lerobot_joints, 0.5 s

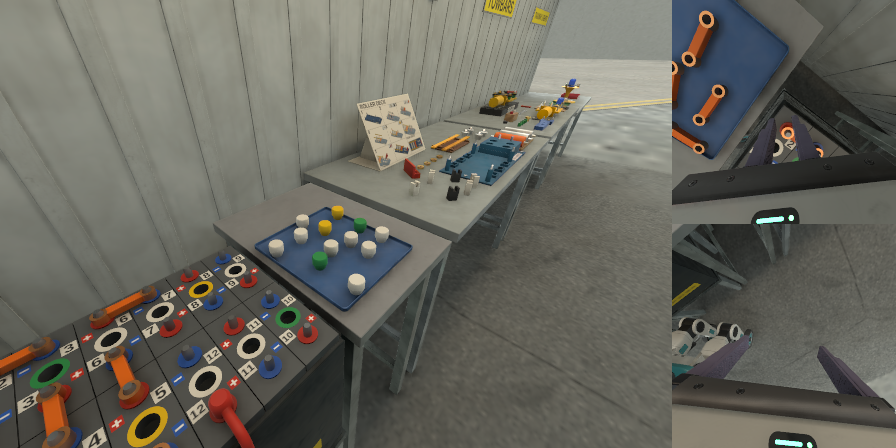R joints 33 111 -18 102 111 -102 5, 302 -527 208, 0 0 -100, 0 -100 0, 128. L joints 82 75 -73 79 -97 99 88, 446 552 78, 1 5 -100, 100 -8 1, 29. Torso joints 315. Base. Camera 158 -12 464, 83 -11 -54, -13 -99 0
{"right_j1.pos": 32.6, "right_j2.pos": 111.0, "right_j3.pos": -17.8, "right_j4.pos": 101.6, "right_j5.pos": 111.1, "right_j6.pos": -101.8, "right_j7.pos": 4.7, "right_grip.pos": 100, "left_j1.pos": 81.8, "left_j2.pos": 75.4, "left_j3.pos": -72.6, "left_j4.pos": 79.1, "left_j5.pos": -96.6, "left_j6.pos": 98.5, "left_j7.pos": 87.9, "left_grip.pos": 23, "t1.pos": 314.7, "forward.pos": 0.0, "left.pos": 0.0, "turn_left.pos": 0.0}

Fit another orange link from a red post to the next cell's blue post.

{"right_j1.pos": 32.5, "right_j2.pos": 111.0, "right_j3.pos": -17.8, "right_j4.pos": 101.6, "right_j5.pos": 111.0, "right_j6.pos": -101.8, "right_j7.pos": 4.7, "right_grip.pos": 100, "left_j1.pos": 79.9, "left_j2.pos": 85.1, "left_j3.pos": -71.4, "left_j4.pos": 71.6, "left_j5.pos": -94.7, "left_j6.pos": 97.1, "left_j7.pos": 50.2, "left_grip.pos": 23, "t1.pos": 314.7, "forward.pos": 0.0, "left.pos": 0.0, "turn_left.pos": 0.0}
